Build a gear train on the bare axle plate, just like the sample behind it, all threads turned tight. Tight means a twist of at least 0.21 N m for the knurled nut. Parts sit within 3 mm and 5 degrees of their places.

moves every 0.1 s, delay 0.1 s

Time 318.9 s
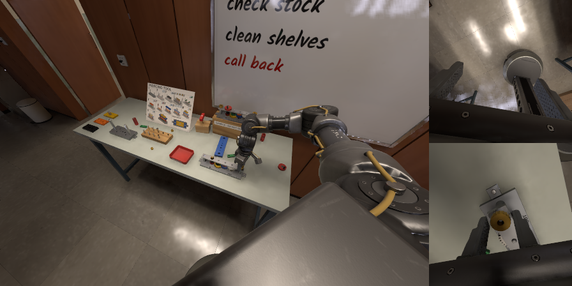C546 R536672362500600500450500414037e589578346 L356573265500600500588500548110e370492204 E472546

R500500500500442500500e498492503
R500500500501442500500
R500499499501442500500
R500500500500442500500
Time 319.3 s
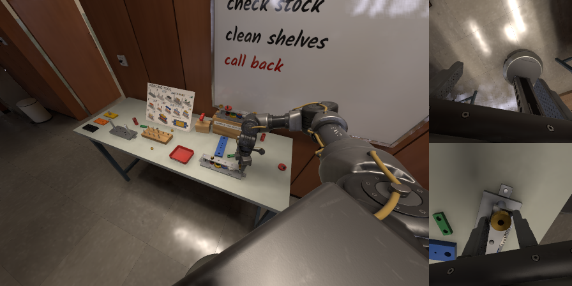C546 R536672362500600500526500403037e588575347 L356573265500600500588500548110e370492204 E472546

R501500500500441499500
R500500500500442500500e497491503
R500500500500442500500
R500500500500443500500
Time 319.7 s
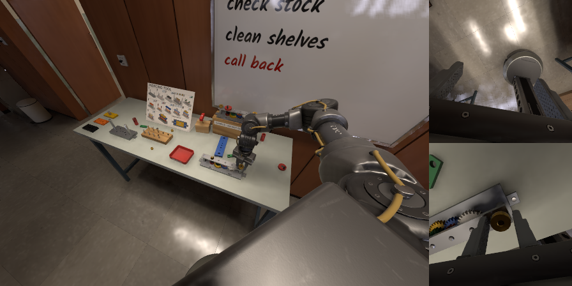C546 R536672362500600500588500453037e587573348 L356573265500600500588500548110e370492204 E472546

R500500500500442500500
R500499500500441500500
R500499500501441500500
R500500499501442500500e496491503
